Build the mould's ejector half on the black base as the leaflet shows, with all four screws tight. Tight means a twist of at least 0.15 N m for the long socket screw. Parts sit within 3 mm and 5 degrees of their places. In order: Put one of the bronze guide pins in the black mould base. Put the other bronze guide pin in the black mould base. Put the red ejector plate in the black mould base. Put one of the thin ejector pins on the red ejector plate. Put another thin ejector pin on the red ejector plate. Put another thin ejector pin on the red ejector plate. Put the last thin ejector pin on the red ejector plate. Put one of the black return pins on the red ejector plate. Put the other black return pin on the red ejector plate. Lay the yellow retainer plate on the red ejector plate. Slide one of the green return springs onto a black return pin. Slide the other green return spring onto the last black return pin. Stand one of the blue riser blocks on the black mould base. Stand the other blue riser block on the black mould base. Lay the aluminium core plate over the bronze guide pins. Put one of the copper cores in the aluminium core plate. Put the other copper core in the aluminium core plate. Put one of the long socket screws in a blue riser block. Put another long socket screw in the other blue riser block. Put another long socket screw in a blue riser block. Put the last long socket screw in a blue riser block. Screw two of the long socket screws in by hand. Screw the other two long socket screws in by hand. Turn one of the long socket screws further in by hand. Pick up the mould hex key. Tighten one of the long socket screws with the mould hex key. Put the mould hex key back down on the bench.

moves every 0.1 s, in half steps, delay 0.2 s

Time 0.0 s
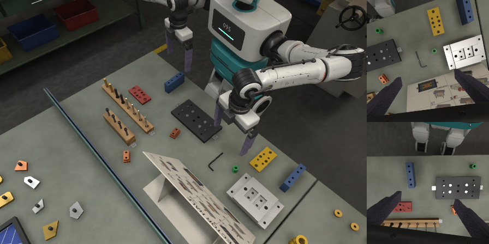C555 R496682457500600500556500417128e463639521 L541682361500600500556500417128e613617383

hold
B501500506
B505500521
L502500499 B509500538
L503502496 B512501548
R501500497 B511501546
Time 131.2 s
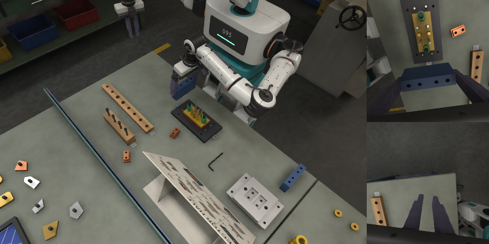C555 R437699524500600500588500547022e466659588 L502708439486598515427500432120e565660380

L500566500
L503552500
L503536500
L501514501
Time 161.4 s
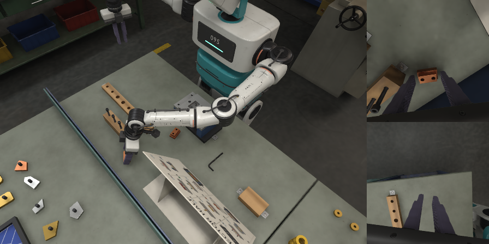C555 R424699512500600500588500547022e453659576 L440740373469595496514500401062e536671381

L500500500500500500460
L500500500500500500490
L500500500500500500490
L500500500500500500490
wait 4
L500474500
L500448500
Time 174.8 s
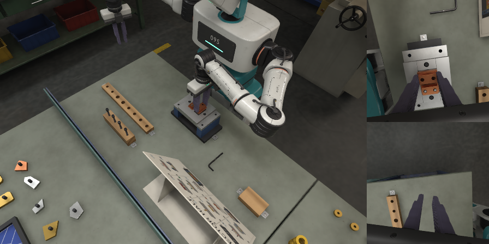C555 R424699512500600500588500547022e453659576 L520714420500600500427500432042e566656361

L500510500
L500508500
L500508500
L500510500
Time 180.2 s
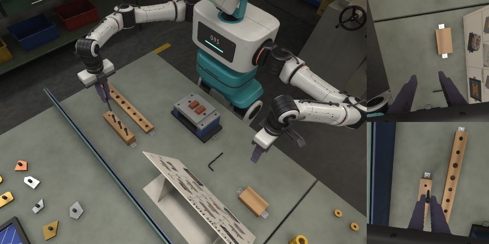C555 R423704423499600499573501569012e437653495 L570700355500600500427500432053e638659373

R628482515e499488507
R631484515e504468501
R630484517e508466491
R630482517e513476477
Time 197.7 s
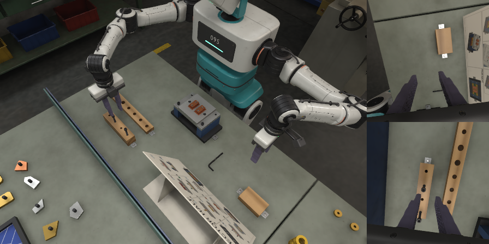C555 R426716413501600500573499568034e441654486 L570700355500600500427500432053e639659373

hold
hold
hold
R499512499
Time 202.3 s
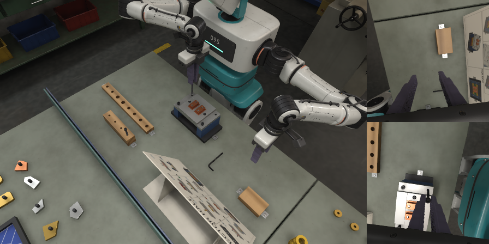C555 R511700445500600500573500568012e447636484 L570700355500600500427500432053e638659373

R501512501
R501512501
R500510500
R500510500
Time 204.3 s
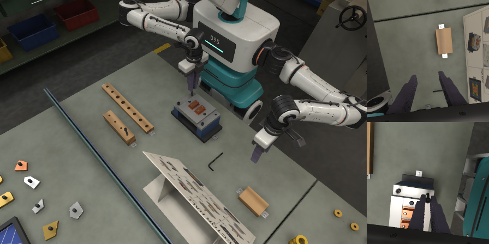C555 R511712445499600500573500568012e446642482 L570700355500600500427500432053e638659373

R500510500
R500510500
R500510500
R500510500
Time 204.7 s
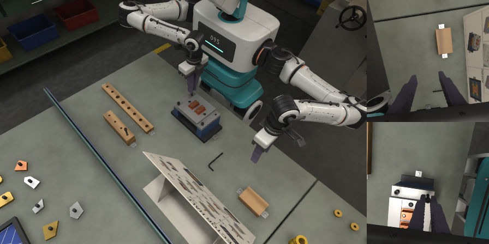C555 R511714445499600500573501568012e446643482 L570700355500600500427500432053e638659373

R500512500
R500512500
R500510500
R500510500
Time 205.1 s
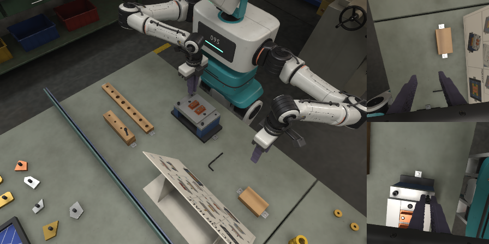C555 R511717445499600500573500568012e446645481 L570700355500600500427500432053e638659373

R500510500
R500512500
R500512500
R500510500
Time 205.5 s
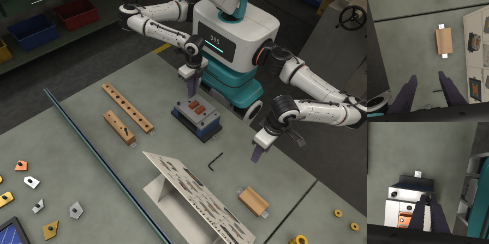C555 R511719445499600500573500568012e445646481 L570700355500600500427500432053e638659373

hold
R500502500
hold
hold
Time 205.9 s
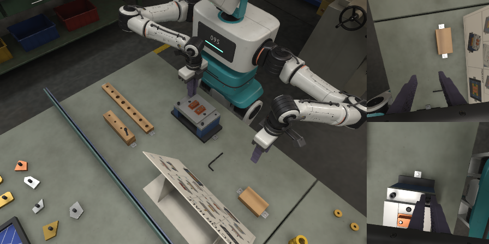C555 R511720445499600500573501568012e445647481 L570700355500600500427500432053e638659373

R500498500501500499512
hold
R500498500500500500500
hold
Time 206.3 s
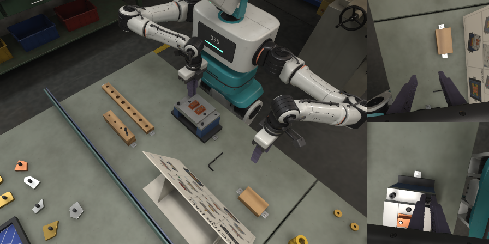C555 R511721445500600500573500568012e445647481 L570700355500600500427500432053e638659373

hold
hold
R500496500
R500476500
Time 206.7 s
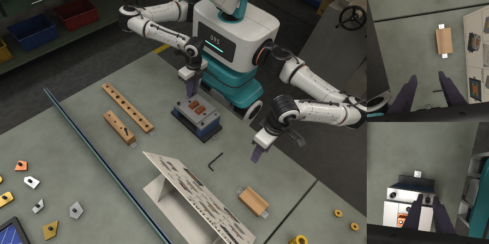C555 R511720445500600500573500568024e445647481 L570700355500600500427500432053e638659373

R496454496500500500510
R473448482499502499500e491472525
R448456465497506497500
R425476446496508496500
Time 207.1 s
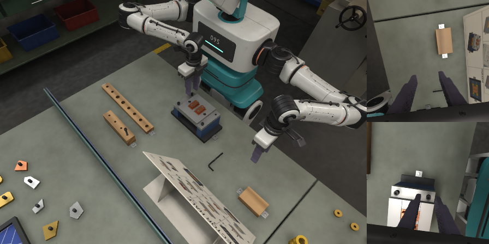C555 R509712443500600500573500568034e445643483 L570700355500600500427500432053e638659373

R407496433496510496500
R400506429494510498500 L500500500
R400506429494510498500e486514522
R401506428493512496500
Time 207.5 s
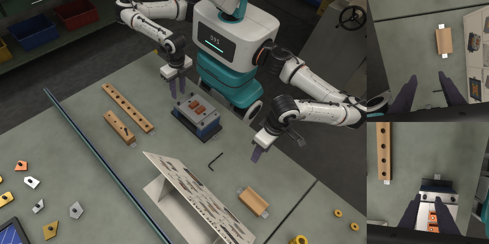C555 R490710430503600496578500563034e440646491 L570700355500600500427500432053e638659373

R399506426491512498500
R398506428493510499500
R399506426493510499500
R399506426491512498500e510508477
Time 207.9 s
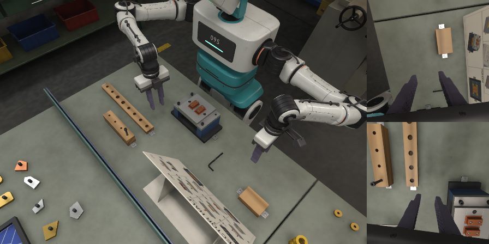C555 R468711415506599492583500556034e439650491 L570700355500600500427500432053e639659373

R401506428493512496500
R411510434494510498500
R429516445494508500500
R454524464
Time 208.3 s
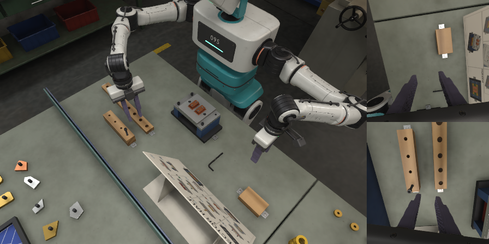C555 R447712400509599487587498549034e443652484 L570700355500600500427500432053e639659373

R481528483496502502500
R494520492
hold
hold
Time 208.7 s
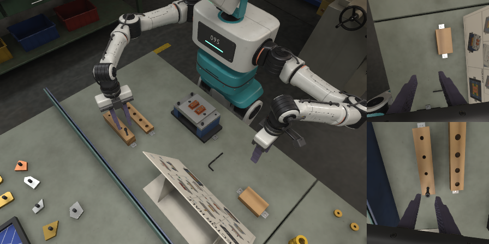C555 R440717396509598485588499548034e445656480 L570700355500600500427500432053e639659373

hold
R501514501
R501526501
R500528500
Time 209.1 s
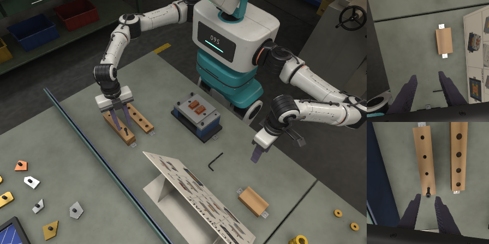C555 R440718395508598485588500547034e444656480 L570700355500600500427500432053e639659373

R500522500500500500465
R500514500
hold
hold
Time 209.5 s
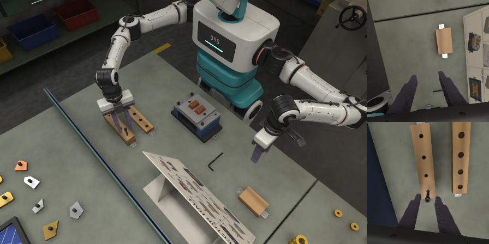C555 R440723396508598485588500548034e444659480 L570700355500600500427500432053e639659373

hold
hold
R500496500
R500478500
R501458499e503472500
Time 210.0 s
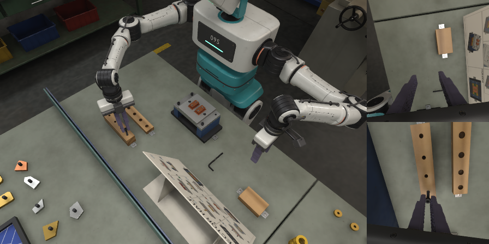C555 R440723396508598485588500548012e444659480 L570700355500600500427500432053e639659373

R500446500
R500442500
R500440500
R501440501
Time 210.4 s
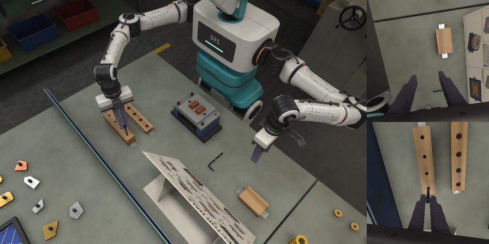C555 R440714395508598484588500547012e445653480 L570700355500600500427500432053e639659373

R501440501
R501440499
R501440499
R504442501
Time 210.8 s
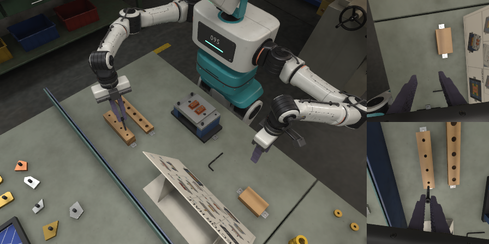C555 R440701396508598484588500548012e447647479 L570700355500600500427500432053e639659373

R520448505500498500500e508468500
R542458510500496500500e501470511
R579476520500494500500
R612494525501492499500
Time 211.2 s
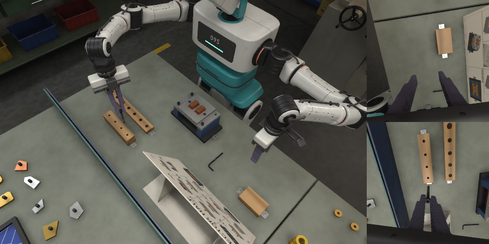C555 R443689396508598485588500548012e448640479 L570700355500600500427500432053e638659373

R626502530501490499500
R631504531501490499500e499494504
R632504532501490499500e507488495
R633504531501490499500e513488488
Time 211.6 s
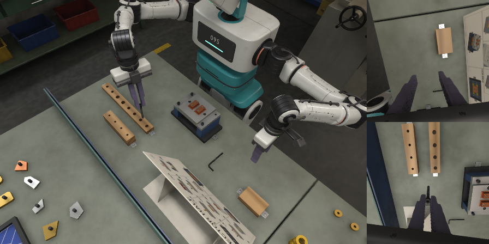C555 R467687401509598485584501554012e446639483 L570700355500600500427500432053e639659373

R634506531501488499500e520490478
R634506531501488499500e527488470
R632504529500490497500e533486465
R632504529500490497500e542482462
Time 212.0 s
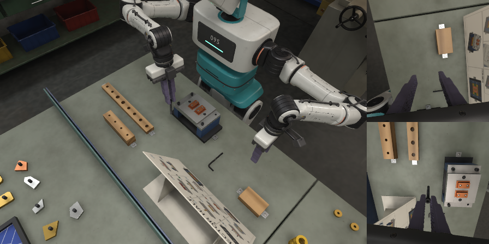C555 R496688408509599486580501560012e451636478 L570700355500600500427500432053e639659373

R631504531501490499500
R624506530501490499500
R599524524500492497500
R569540516500494497500
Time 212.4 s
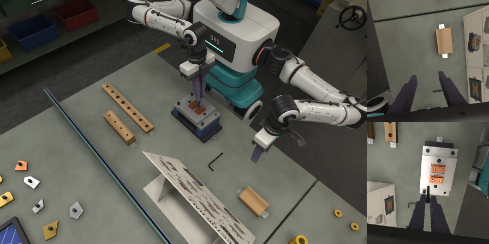C555 R525689414510599487575501566012e461632469 L570700355500600500427500432053e638659373

R536546508
R511540502
R501524501
hold
